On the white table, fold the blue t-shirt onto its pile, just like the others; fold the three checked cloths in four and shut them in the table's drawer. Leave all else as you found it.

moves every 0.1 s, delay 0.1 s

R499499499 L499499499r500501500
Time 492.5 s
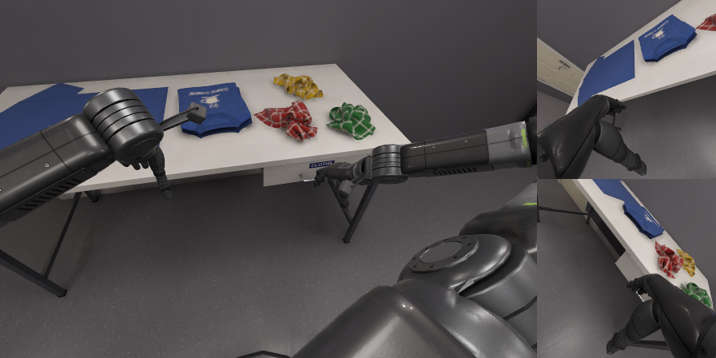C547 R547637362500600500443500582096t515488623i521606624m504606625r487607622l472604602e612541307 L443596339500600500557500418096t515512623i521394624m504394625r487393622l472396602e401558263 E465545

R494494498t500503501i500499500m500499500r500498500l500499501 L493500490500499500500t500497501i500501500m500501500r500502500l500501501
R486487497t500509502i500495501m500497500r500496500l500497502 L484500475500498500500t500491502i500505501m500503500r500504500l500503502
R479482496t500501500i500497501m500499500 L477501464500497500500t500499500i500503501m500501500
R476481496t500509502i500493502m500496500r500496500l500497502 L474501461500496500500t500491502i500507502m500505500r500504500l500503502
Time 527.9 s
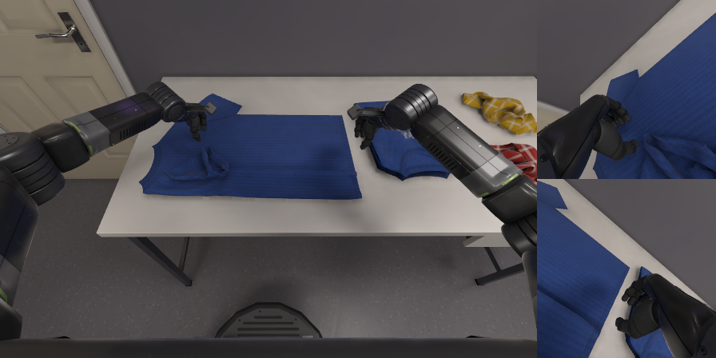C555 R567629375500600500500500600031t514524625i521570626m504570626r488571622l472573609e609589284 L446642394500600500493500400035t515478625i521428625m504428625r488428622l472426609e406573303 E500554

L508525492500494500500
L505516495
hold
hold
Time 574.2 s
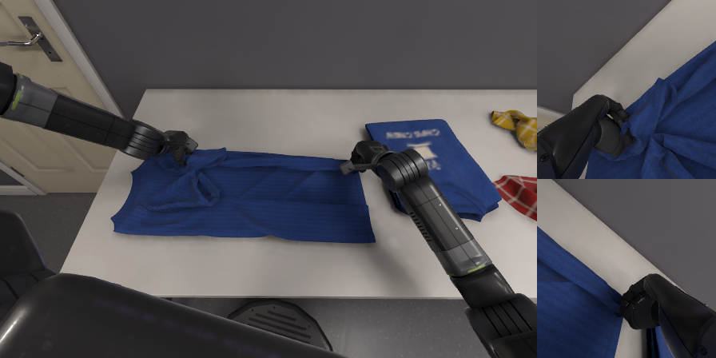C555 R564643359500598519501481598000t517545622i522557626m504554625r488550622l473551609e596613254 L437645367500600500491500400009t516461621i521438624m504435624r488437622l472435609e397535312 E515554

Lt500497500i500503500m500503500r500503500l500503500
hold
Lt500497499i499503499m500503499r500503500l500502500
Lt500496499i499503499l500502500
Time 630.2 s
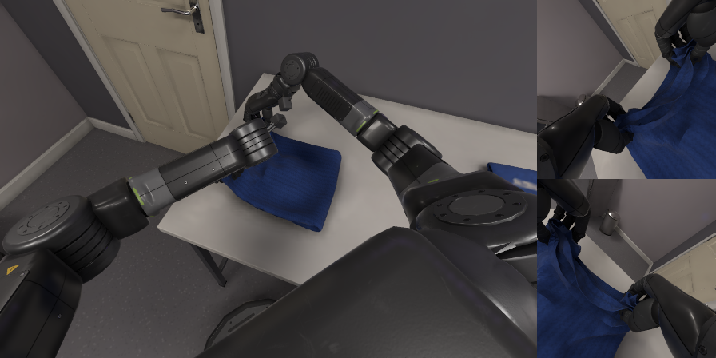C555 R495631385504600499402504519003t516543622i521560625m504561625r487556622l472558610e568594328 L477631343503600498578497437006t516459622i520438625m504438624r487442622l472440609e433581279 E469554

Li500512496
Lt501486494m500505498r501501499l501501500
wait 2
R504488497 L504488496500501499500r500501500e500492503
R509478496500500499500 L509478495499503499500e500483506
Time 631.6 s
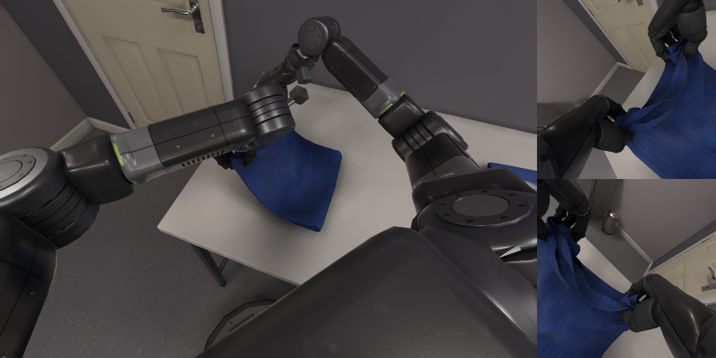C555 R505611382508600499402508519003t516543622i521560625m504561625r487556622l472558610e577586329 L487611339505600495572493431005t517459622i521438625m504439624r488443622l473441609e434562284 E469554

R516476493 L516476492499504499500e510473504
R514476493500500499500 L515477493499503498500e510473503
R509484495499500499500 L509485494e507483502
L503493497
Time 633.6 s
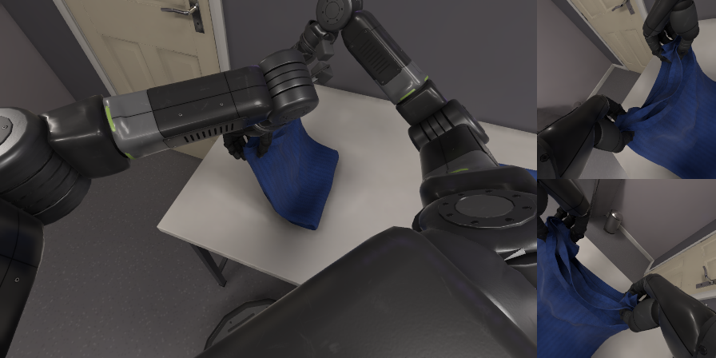C555 R512600379510599498402510519003t516543622i521560625m504561625r487556622l472558610e581581330 L495600336507599492568489428005t517459622i521438625m504439624r488443622l473441609e437551286 E469554

R499475498e498479499 L499476498e510516496
R499474499e498477500 L499475498e512513495
R499477499e498479499 L500478498e514513494
R499484499e499486499 L500485498e513510495
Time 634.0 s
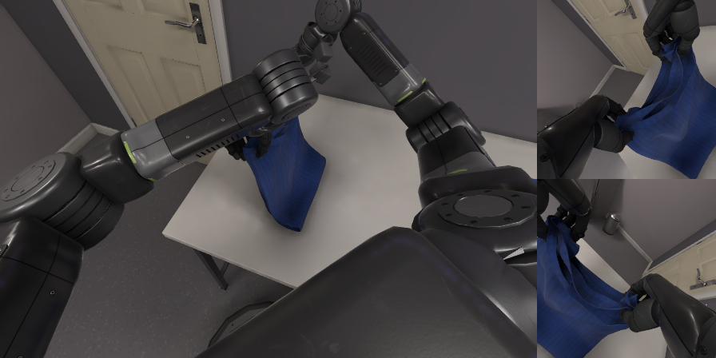C555 R512600380510599498402510519003t516543622i521560625m504561625r487556622l472558610e580582330 L494600337508599492568489428005t517459622i521438625m504439624r488443622l473441609e439566285 E469554

Le507506497
hold
hold
hold
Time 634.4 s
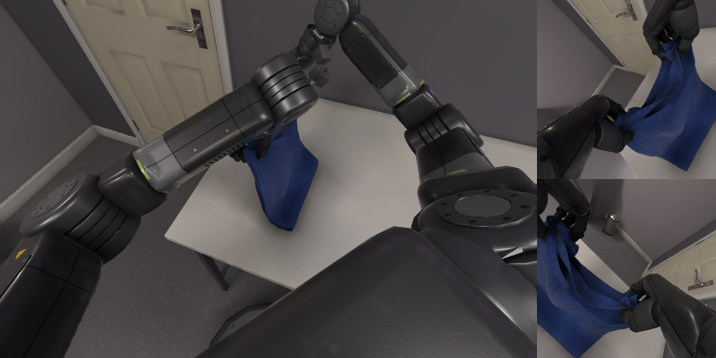C555 R512601380510599498402510519003t516543622i521560625m504561625r487556622l472558610e580582330 L494601337507599492568489428005t517459622i521438625m504439624r488443622l473441609e442572284 E469554

hold
hold
R500487497502502505500 L497487498503502504500e498483504
R500476496503504509500 L495476498506504509500e493468506
R501469495504505512500 L494470497508505511500m500504499e494460507
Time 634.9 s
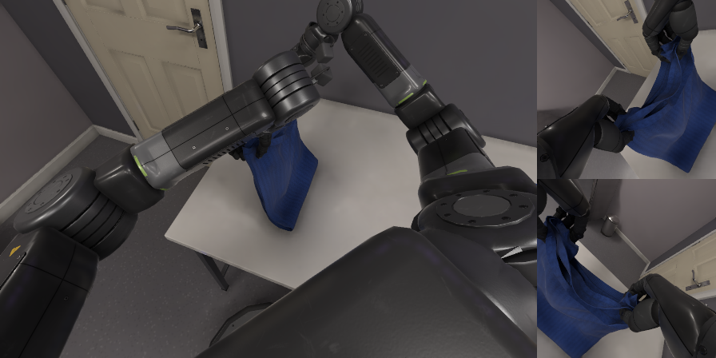C555 R511598380506600500402506521003t516543622i521560625m504561625r487556622l472558610e581582329 L493598337504600495567493426005t517459622i521438625m504439624r488443622l473441609e441570284 E469554

R500470494504505512500 L494471496507505511500e496461505
R499470494504505512500 L492471496507505510500e496464503
R498471494505505511500 L491471497506506509500e493463501
R498472493505505509500 L489472498506506508500t500485494e493463499
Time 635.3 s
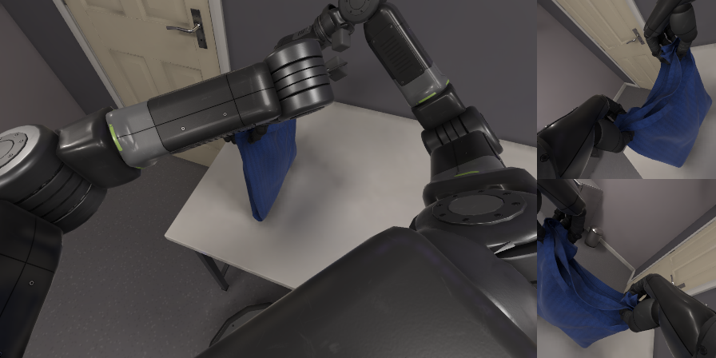C555 R511586378490599505404488527003t516543621i521560625m504561625r487556622l472558610e586581327 L490587337489599505561511422005t517459622i521438625m504439625r488443622l473441609e438555286 E469554

R498473492505506508500 L487472498505506508500e489462496
R498472492505507508500 L486472498505507508500e490465495
R497473491505507508500 L486472498505507508500e490464493
R497474491505507507500 L485474498505507507500l500501500e490463491
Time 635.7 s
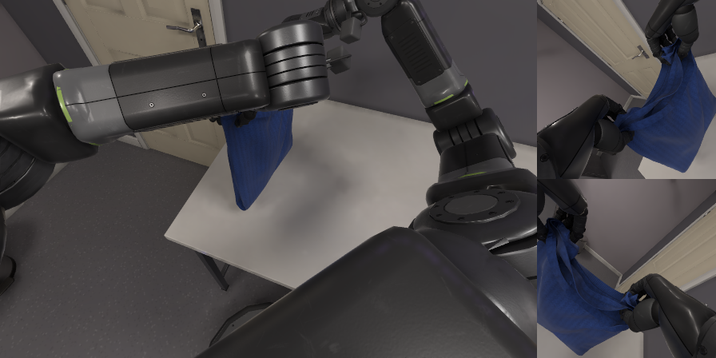C555 R510576376479597514409475534003t516543621i521560625m504561625r487556622l472558610e590580325 L485576337478597514552524418005t517458622i521438625m504439625r488443622l473441609e433540285 E469554

R495478490505507507500 L484478499505507507500e487464488
R494480488506509506500 L481480499506509506500e482469486
R492483486506510505500 L479483499506510505500i499513496e476480486
R491486485506511504500 L477486499506511504500e472489486
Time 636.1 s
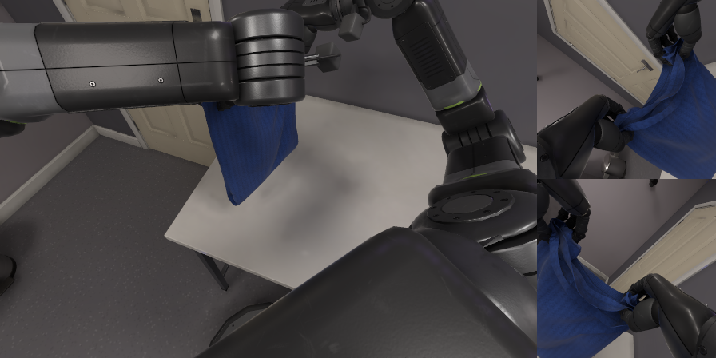C555 R507567373472593524416464542002t516543621i521560625m504561625r487556622l472558610e593579323 L477567338472593524539534415005t517458622i521438625m504439625r488443622l473442609e427526280 E469554

R490488485506512504500 L476488500506511503500m500505498e471492485
R490489484506512504500 L475489501506511504500r500501500e470495484
R490489484506511504500 L476489500506511504500e470497483
R490489485506511504500 L476489500506511504500m501505498
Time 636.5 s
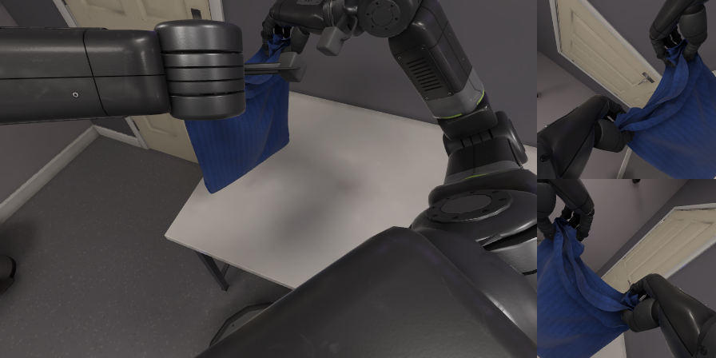C555 R504562368472589536426456551002t516543621i521560625m504561625r487556622l472558610e594579323 L468562339471589536524543413005t517458622i520438626m503439625r488444622l473442609e415522274 E469554

R491489485505511504500 L477489500506510504500
R494492489504507503500 L485492499504507502500
R497496495502503501500 L494496499502503501500
hold
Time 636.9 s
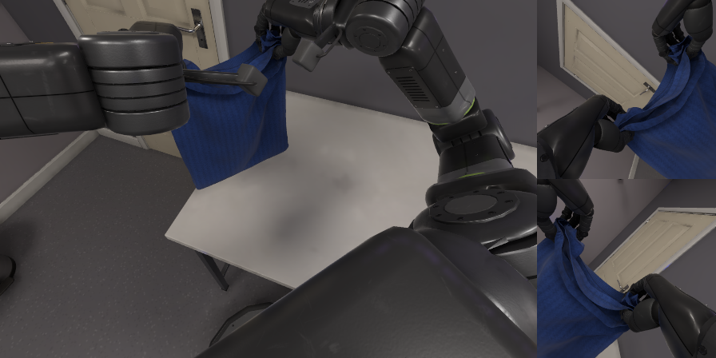C555 R501559364473585545435449557002t515543621i521560625m504561625r487556622l472558610e591580325 L461559340473585545511550414005t517458622i520437626m504439625r488444622l473442609e404522267 E469554

hold
hold
hold
hold
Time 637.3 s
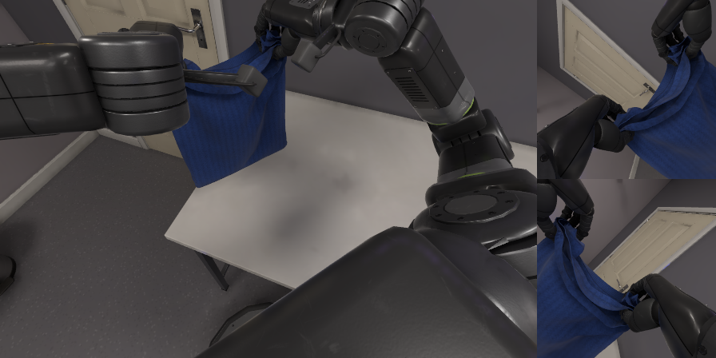C555 R501559364473585545436449557002t515543621i521560625m504561625r487556622l472558610e590580325 L461559340472585545511550414005t517458622i520437626m504439625r488444622l473442609e403522267 E469554

hold
hold
hold
hold
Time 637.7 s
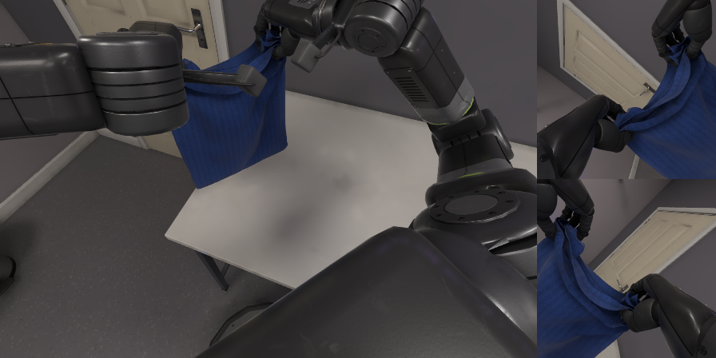C555 R501559364473585545435449557002t515543621i521560625m504561625r487556622l472558610e590580325 L461559340472585545511550414005t517458622i520437626m504439625r488444622l473442609e404522267 E469554

hold
hold
hold
hold
hold
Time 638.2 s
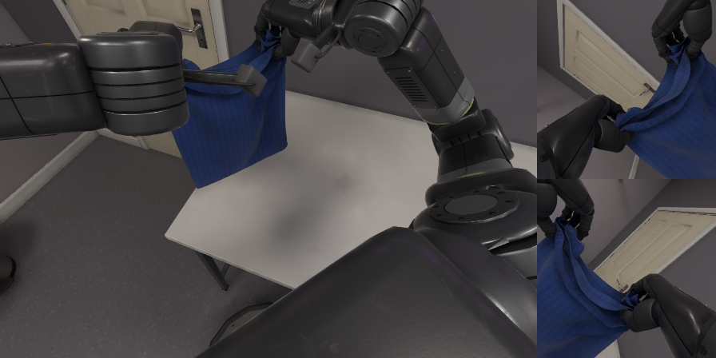C555 R501559364473585545435449557002t515543621i521560625m504561625r487556622l472558610e590580325 L461559340472585545511550414005t517458622i520437626m504439625r488444622l473442609e403522267 E469554

B499499499
B495495494
B487488485
L503498497 B478479474
B469470464
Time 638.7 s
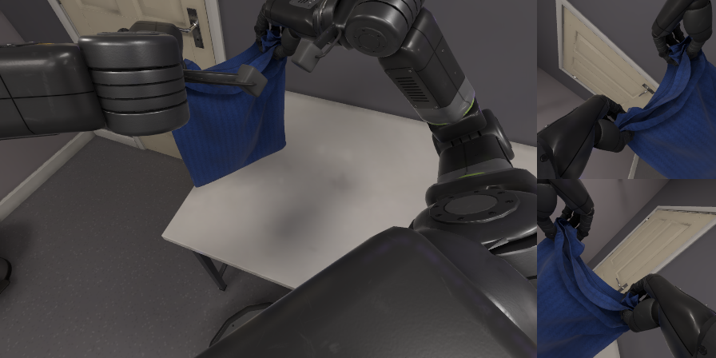C555 R502559364473585545435450557002t515543621i521560625m504561625r487556622l472558610e592580324 L462559340473585545512550414005t517458622i520437626m504439625r488444622l473442609e406522266 E469554

B462464457
B456459450
B452456445
B451455444
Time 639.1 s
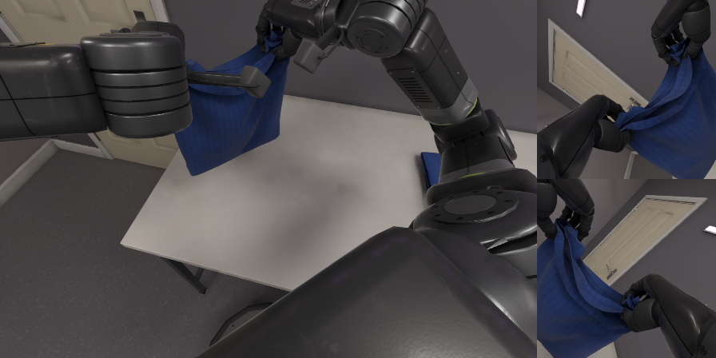C555 R502559363473585545435449557002t515543621i521560625m504561625r487556622l472558610e591580324 L462559339472585545511550414005t517458622i520438626m504439625r488444622l473442609e405521266 E469554

B449454443
B450455444
B455459448
B460463454
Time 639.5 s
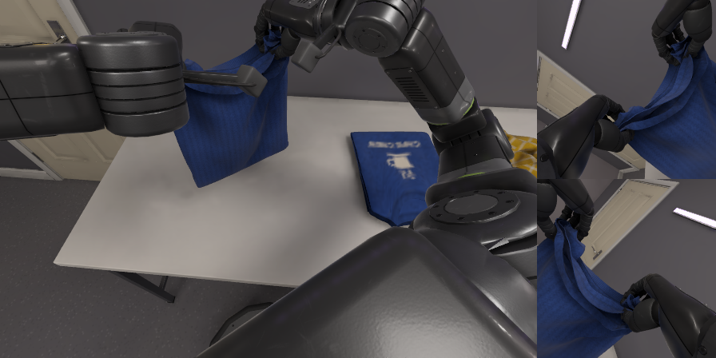C555 R501559364473585545435449557002t515543621i521560625m504561625r487556622l472558610e589580325 L461559339472585545511550414005t518458622i520438626m504439625r488444622l473442609e403522266 E469554

B467469462
B476477472
L494500500 B485485481
B493493492
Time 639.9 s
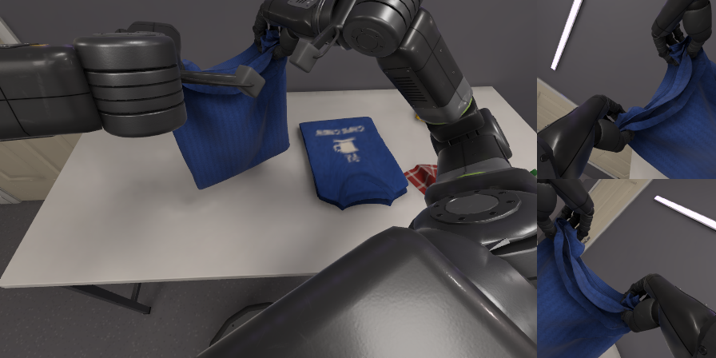C555 R500559364473585546436449557002t515543621i521560625m504561625r487556622l472558609e587580326 L460559339472584546511550414005t518458622i520438626m504439625r488444621l473442609e401522267 E469554

B498495495
B499489492
B497479484
B494469477
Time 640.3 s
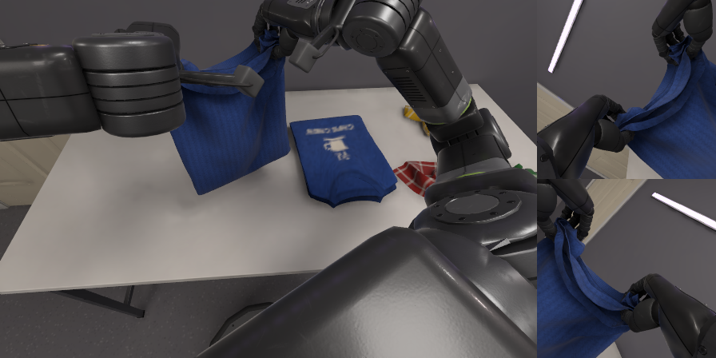C554 R501559364473585546435449557002t515543621i521560625m504561625r487556622l472558610e591581326 L461559340473585546512550414005t518458622i520438626m504439625r488444621l473442609e405522267 E469554

B492461471
B490454466
R503499499 B489450462
B488445459
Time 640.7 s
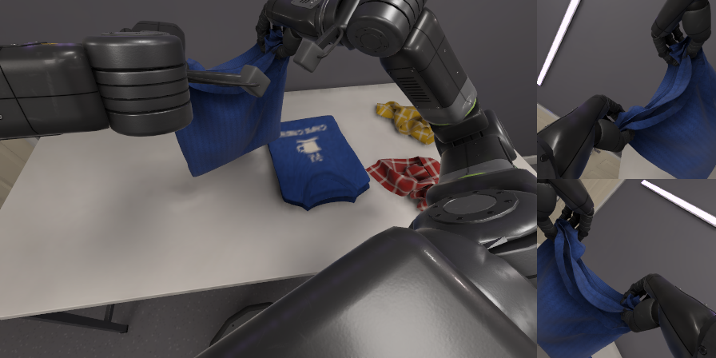C555 R502559364473585545435449557002t515543621i521560625m504561625r487556622l472558610e591580324 L462559340472585545511550414005t518458622i520438626m504439625r488444621l473442609e404522267 E469554

B488443457
B488441455
B488443456
B488444457
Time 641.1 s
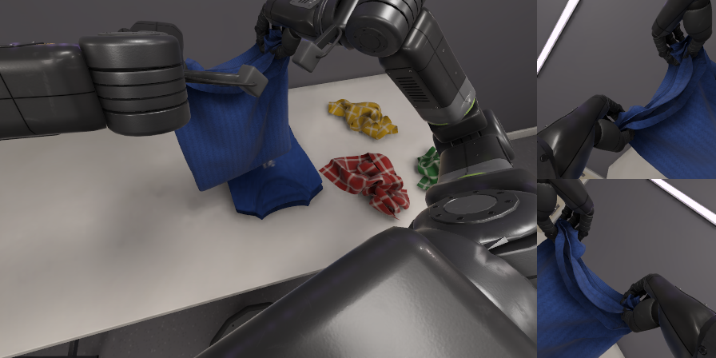C555 R501559364473585545435449557002t515543621i521560625m504561625r487556622l472558610e591580325 L461559340472585545511550414005t518458622i520438626m504439625r488444621l473442609e404522267 E469554

B489447460
B490452464
B491458469
B493465474
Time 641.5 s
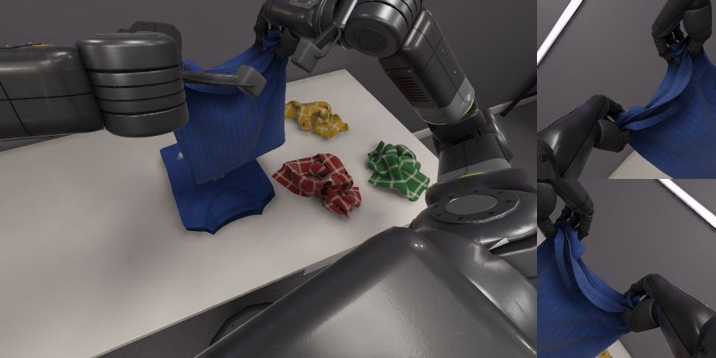C555 R501559364473585545435449557002t515543621i521560625m504561625r487556622l472558610e589580325 L461559339472585545511550414005t518458622i520438626m504439625r488444621l473442609e402522266 E469554

B495473479
B496482485
B498491493
hold
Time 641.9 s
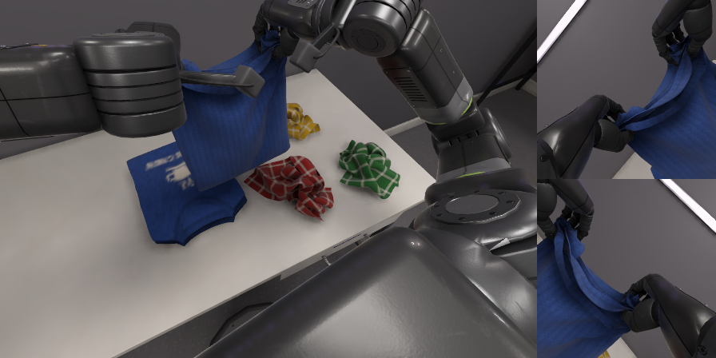C555 R500559363473585545435449557002t515543621i521560625m504561625r487556622l472558610e588580325 L460559339472585545511550414004t518458622i520438626m504439625r488444621l473442609e401522266 E469554

hold
hold
hold
hold
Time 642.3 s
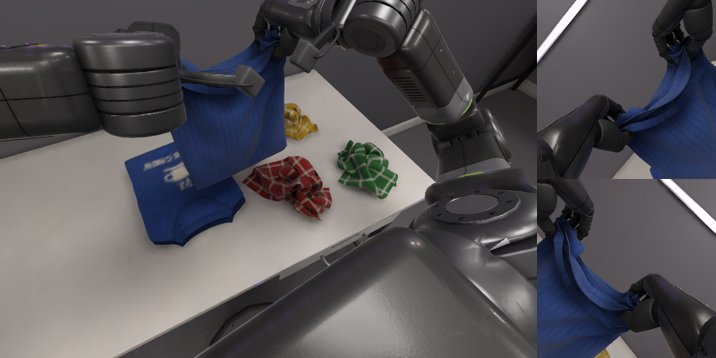C555 R501559364473585545435449557002t515543621i521560625m504561625r487556622l472558610e590580325 L461559340472585546512550414004t518458622i520438626m504439625r488444621l473442609e404522267 E469554

hold
hold
hold
L498499498
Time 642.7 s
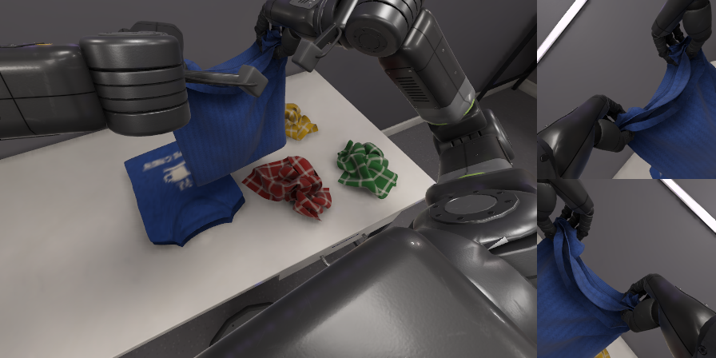C555 R501559364473585545435449557002t515543621i521560625m504561625r487556622l472558610e590580325 L461559340472585545511550414004t518458622i520438626m504439625r488444621l473442609e403522267 E469554

E504500
E523500
R501499499 E554500
E586500
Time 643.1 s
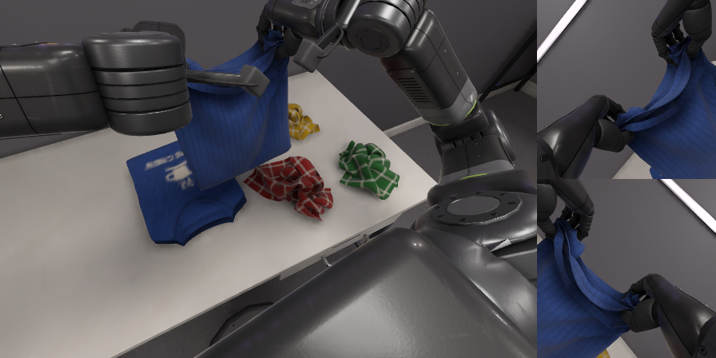C555 R504559364474585546436449558002t515543621i521560625m504561625r487556622l472558609e592580323 L463559341473585546510550414004t518458622i520438626m504439625r488444621l473442609e404522269 E470554

E604500
E600500
E575500
hold
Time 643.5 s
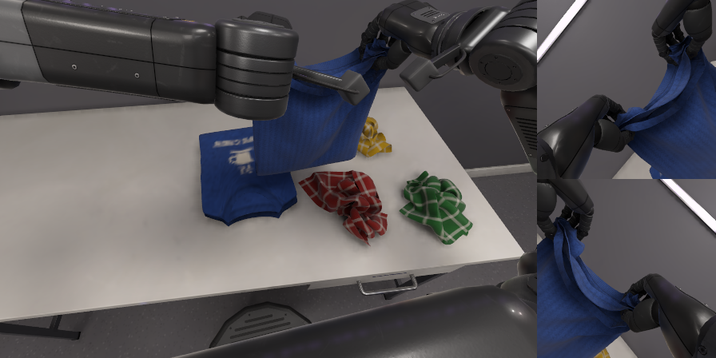C555 R553559353493585552462449577002t515543621i521560625m504561625r487556622l472558610e619580283 L506559347492585553477550416004t518458622i520438626m504439625r488444621l473442609e425522301 E491554

hold
hold
hold
hold
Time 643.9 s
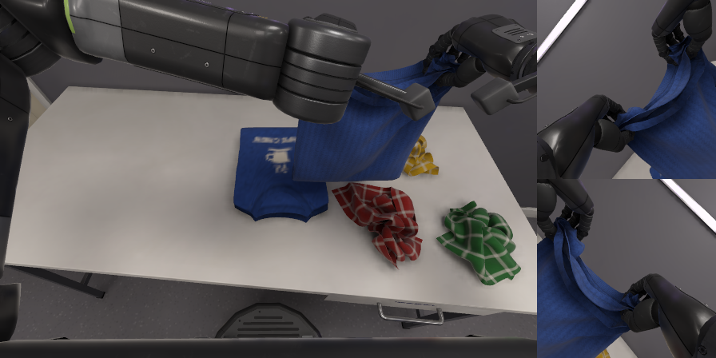C555 R570559344500585553474449582002t515543621i521560625m504561625r487556622l472558610e626581264 L524559344500585553465550421004t518458622i520438626m504439625r488444621l473442609e436522312 E500554

hold
hold
hold
R490499512 L490499512
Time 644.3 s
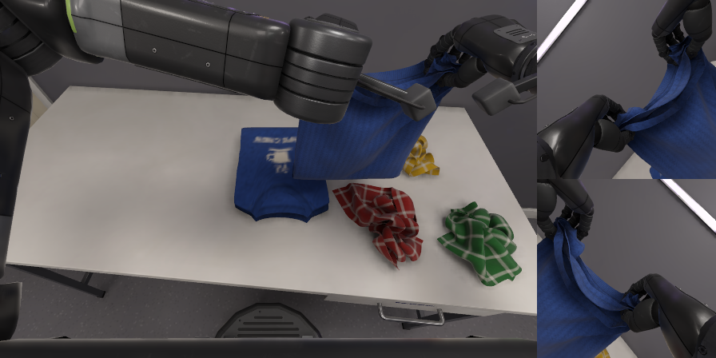C555 R570559344501585553474449582002t515543621i521560625m504561625r487556622l472558610e626580264 L524559344500585553465550421004t518458622i520438626m504439625r488444621l473442609e436522312 E500554

R481500526 L481500526
R475500535 L475501535
R475500535 L475502535e476507498
R476500533501501500500 L476501534e478506497
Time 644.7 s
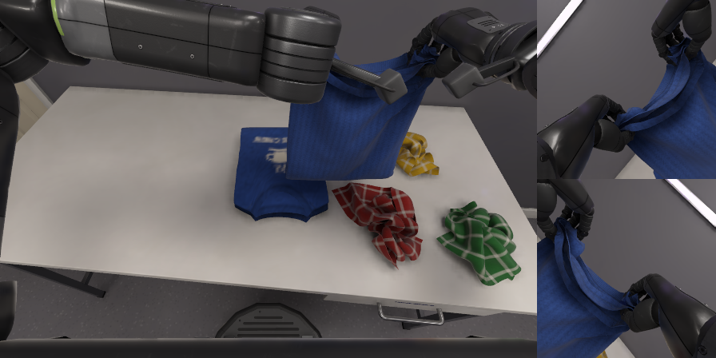C554 R565560353501585553474449582002t515543621i521560625m504561625r487556622l472558609e620582275 L518560353500585553465550421004t518458622i520438626m504439625r488444621l473442609e429524312 E500554

R478500532 L477500533e480506497
R478500531 L478499531501501500500e481508497
R478500532 L477500532e482508497
R477501532501500500500 L476501533e484508497
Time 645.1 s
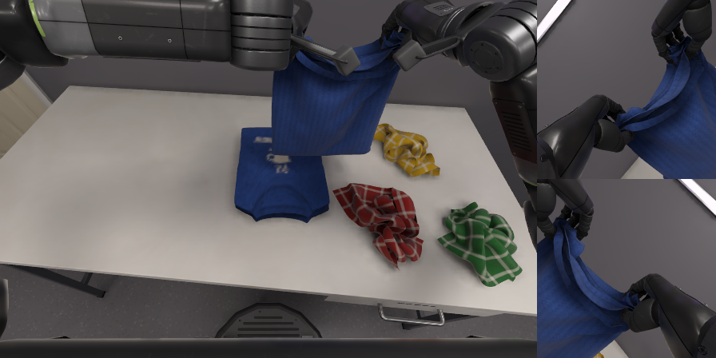C555 R556560366501585553475449582002t515543621i521560625m504561625r487556622l472558609e610583287 L510560367500585553465550421004t518458622i520438626m504439625r488444621l473442609e422527310 E500554

R476500532 L476500534501500499500e488507498
R476500532502500500500 L477500533
R477499533 L477500532
R478500532 L477500532
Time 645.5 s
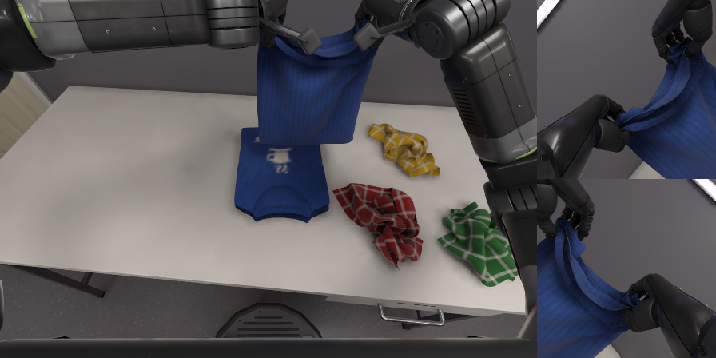C555 R547561380501585553475448582002t515543621i521560625m504561625r487556622l472558609e600583296 L501561381501584554465550421004t518458622i520438626m504439625r488444621l473442609e416530309 E500554

R479500532 L478500532
R482501530 L481502531e498505500
R485503528 L484503529502500500500e502505502
R489504525502500500500 L489504525e506506504
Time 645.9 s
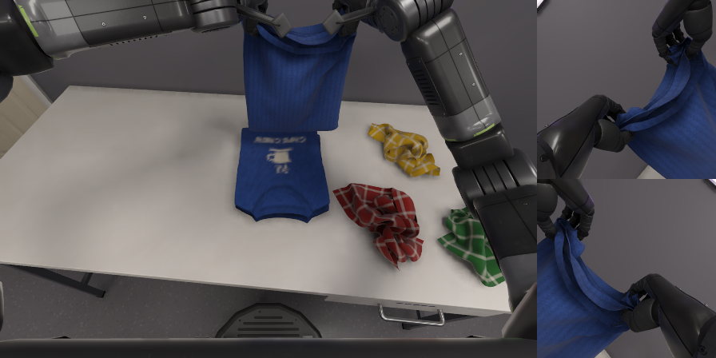C555 R539562394501584554475448582002t515543621i521560625m504561625r487556622l472558610e589581303 L492562394501584554465550421004t518458622i520438626m504440625r488444621l473442609e414533309 E500554

R492506523 L493505523e507508504
R495506522502501500500 L494507522501500499500e509508505
R496506522502501500500 L495507522502500499500
R495507522502500500500 L495507522
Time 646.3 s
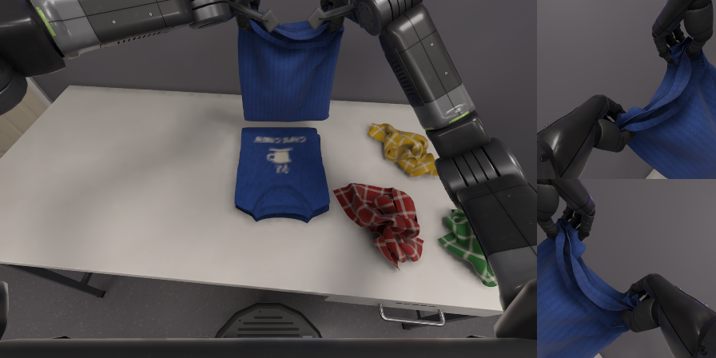C555 R535565404501584555475447581002t515543621i521560625m504561625r487556622l472558609e583579307 L488565405501584555465552422004t518458622i520438626m504439625r488444621l473442609e417535310 E500554

R495507522 L494507522502500500500
R494506522502500500500 L494507522
R495506520 L495506520
R497504512 L497503512501500500500
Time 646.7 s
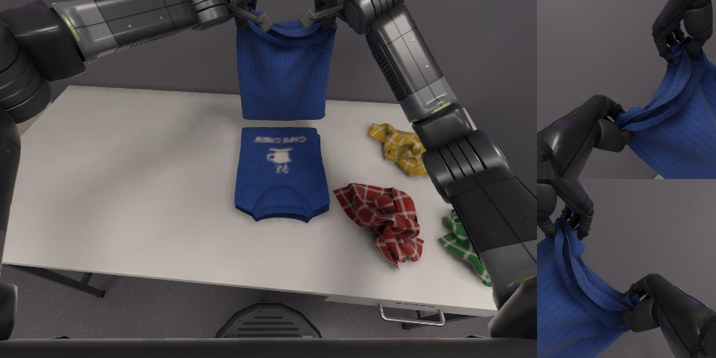C555 R533568414501583556475446580002t515543621i521560625m504561625r487556622l472558609e577577309 L486568415501582557465553423004t518458622i520438626m504439625r488444621l473442609e421538312 E500554

hold
L500498498
hold
hold
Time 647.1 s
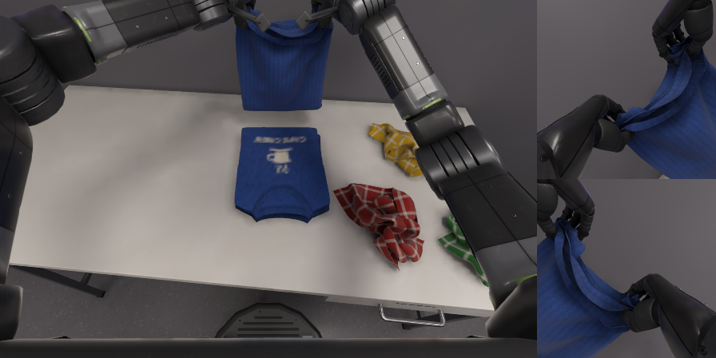C555 R532569417502582557475445580002t515543621i521560625m504561625r487556622l472558609e575577310 L486569418501582557465554423004t518458622i520438626m504439625r488444621l473442609e423540313 E500554

hold
R500499500
L501499499
hold
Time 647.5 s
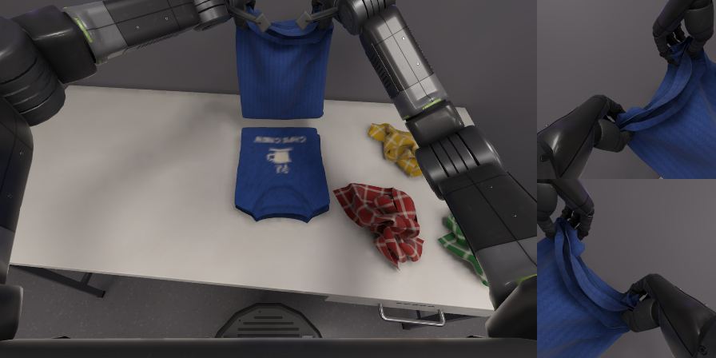C555 R532569418502582557475445580002t515543621i521560625m504561625r487556622l472558610e575577310 L486569418501582557465554423004t518458622i520438626m504439625r488444621l473442609e423540313 E500554

hold
hold
hold
R500509497 L500509496
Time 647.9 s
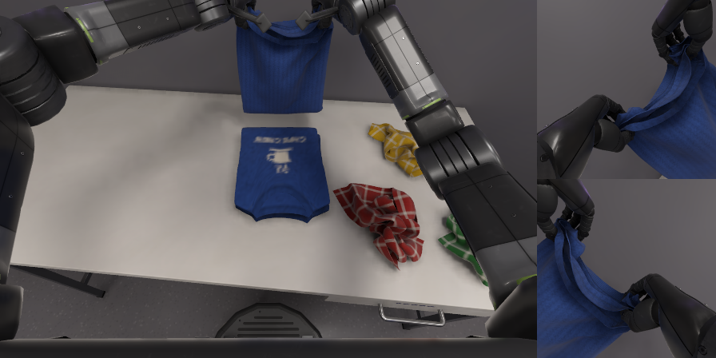C555 R532569418501582557475445580002t515543621i521560625m504561625r487556622l472558610e575577310 L486569418501582557465554423004t518458622i520438626m504439625r488444621l473442609e423540313 E500554

R500520494 L500520493
R500526491 L499526490e494515500
R499523488 L499523489e493513499
R499522485 L499522486e492512498
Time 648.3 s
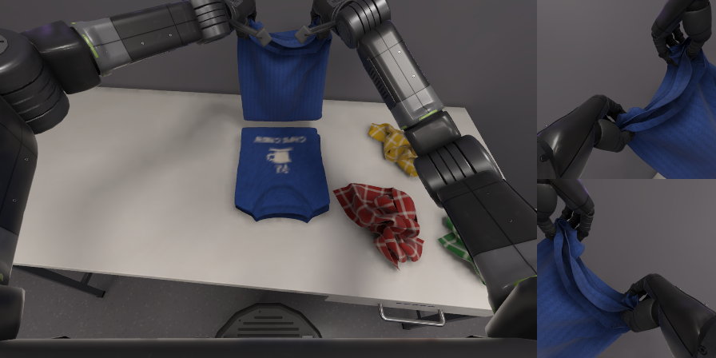C555 R532576416502582557475445580002t515543621i521560625m504561625r487556622l472558609e576581308 L486576417501582557465554424004t518458622i520438626m504439625r488444621l473442609e422544313 E500554

R500521483 L500521483
R500523481500500500500e509520487 L499522480
R500516481 L499517480
R500520480501500500500 L499520480501500500500
